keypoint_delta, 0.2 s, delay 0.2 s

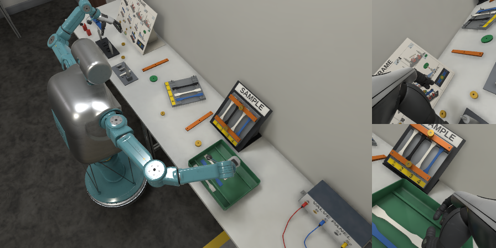R 197 1194 540, -16 98 10, 79 7 60, 9, tips 18 30 106, 18 64 108, 6 43 74. L -491 1110 1463, 0 100 0, -96 0 -28, 96, tips 15 12 123, 21 -106 124, 4 -106 125. Base. Camera 1281, 0 83 56, 100 0 0

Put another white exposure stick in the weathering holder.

R501501499495499498503500504t500500500m500500500 L501500500 B500571499
